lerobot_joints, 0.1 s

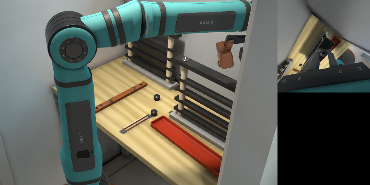R joints 28 -5 100 0 86 -167, 540 -254 316, 0 0 -100, -66 -75 0, 25. Camera -393 -704 945, 57 59 -57, 72 -69 0
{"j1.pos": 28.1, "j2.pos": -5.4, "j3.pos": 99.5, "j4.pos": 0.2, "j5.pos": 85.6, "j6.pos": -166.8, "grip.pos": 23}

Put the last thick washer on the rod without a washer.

{"j1.pos": 28.1, "j2.pos": -5.3, "j3.pos": 99.8, "j4.pos": 0.2, "j5.pos": 85.2, "j6.pos": -166.8, "grip.pos": 0}
